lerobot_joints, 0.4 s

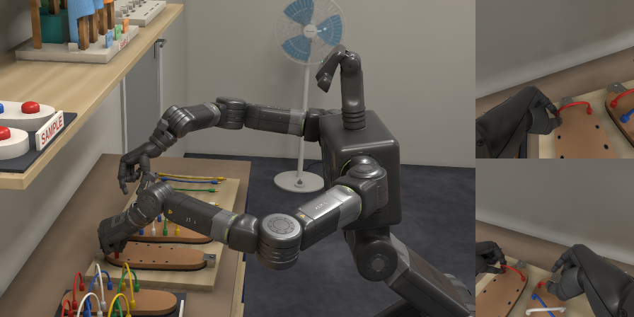R joints 103 13 -81 75 62 -66 85, 649 66 151, 7 46 -88, 99 -15 0, 10, tips 15 29 124, 15 64 125, 7 43 75, -10 41 66, -22 39 59. L joints 90 45 -74 76 78 -56 36, 673 232 66, 1 -35 -94, -100 1 -2, 0, tips 16 -40 125, 16 -56 126, 7 -43 71, -10 -41 63, -21 -40 56. Torso joints 193. Base. Camera 469 1746 911, -6 -93 -37, -100 5 3
{"right_j1.pos": 102.8, "right_j2.pos": 13.1, "right_j3.pos": -81.3, "right_j4.pos": 75.2, "right_j5.pos": 62.2, "right_j6.pos": -65.7, "right_j7.pos": 84.6, "right_grip.pos": 10, "right_thumb_x.pos": 15.0, "right_thumb_y.pos": 28.9, "right_thumb_z.pos": 124.4, "right_index_x.pos": 15.1, "right_index_y.pos": 63.8, "right_index_z.pos": 125.3, "right_middle_x.pos": 6.5, "right_middle_y.pos": 43.2, "right_middle_z.pos": 74.7, "right_ring_x.pos": -9.6, "right_ring_y.pos": 40.6, "right_ring_z.pos": 65.7, "right_little_x.pos": -21.6, "right_little_y.pos": 39.3, "right_little_z.pos": 59.3, "left_j1.pos": 89.5, "left_j2.pos": 45.4, "left_j3.pos": -73.6, "left_j4.pos": 76.0, "left_j5.pos": 78.2, "left_j6.pos": -55.6, "left_j7.pos": 36.1, "left_grip.pos": 0, "left_thumb_x.pos": 15.8, "left_thumb_y.pos": -39.7, "left_thumb_z.pos": 124.9, "left_index_x.pos": 16.5, "left_index_y.pos": -55.7, "left_index_z.pos": 126.1, "left_middle_x.pos": 6.7, "left_middle_y.pos": -43.3, "left_middle_z.pos": 70.7, "left_ring_x.pos": -9.5, "left_ring_y.pos": -40.9, "left_ring_z.pos": 62.8, "left_little_x.pos": -21.3, "left_little_y.pos": -40.0, "left_little_z.pos": 56.5, "t1.pos": 192.9, "forward.pos": 0.0, "left.pos": 0.0, "turn_left.pos": 0.0}

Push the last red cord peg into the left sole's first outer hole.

{"right_j1.pos": 102.9, "right_j2.pos": 13.0, "right_j3.pos": -81.3, "right_j4.pos": 75.1, "right_j5.pos": 62.4, "right_j6.pos": -65.8, "right_j7.pos": 84.4, "right_grip.pos": 10, "right_thumb_x.pos": 15.1, "right_thumb_y.pos": 29.0, "right_thumb_z.pos": 124.4, "right_index_x.pos": 15.0, "right_index_y.pos": 63.7, "right_index_z.pos": 125.3, "right_middle_x.pos": 6.5, "right_middle_y.pos": 43.2, "right_middle_z.pos": 74.1, "right_ring_x.pos": -9.6, "right_ring_y.pos": 40.7, "right_ring_z.pos": 65.7, "right_little_x.pos": -21.4, "right_little_y.pos": 39.3, "right_little_z.pos": 58.9, "left_j1.pos": 89.9, "left_j2.pos": 44.7, "left_j3.pos": -73.7, "left_j4.pos": 75.0, "left_j5.pos": 78.4, "left_j6.pos": -56.8, "left_j7.pos": 35.7, "left_grip.pos": 0, "left_thumb_x.pos": 16.0, "left_thumb_y.pos": -48.4, "left_thumb_z.pos": 122.1, "left_index_x.pos": 17.8, "left_index_y.pos": -45.4, "left_index_z.pos": 123.1, "left_middle_x.pos": 6.7, "left_middle_y.pos": -43.2, "left_middle_z.pos": 71.1, "left_ring_x.pos": -9.6, "left_ring_y.pos": -41.0, "left_ring_z.pos": 62.7, "left_little_x.pos": -21.0, "left_little_y.pos": -39.4, "left_little_z.pos": 56.9, "t1.pos": 192.3, "forward.pos": -0.1, "left.pos": 0.0, "turn_left.pos": 0.0}
